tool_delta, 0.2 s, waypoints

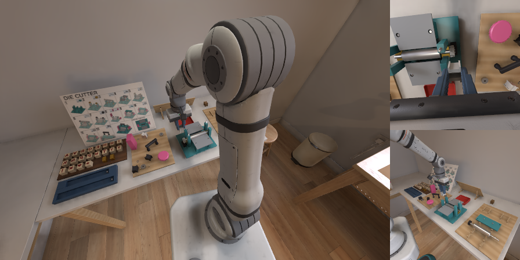R -76 504 469, 0 100 0, -91 0 -42, 22. Base. Camera 657, 0 75 66, 100 0 0

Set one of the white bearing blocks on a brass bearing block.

R516475500501500499478
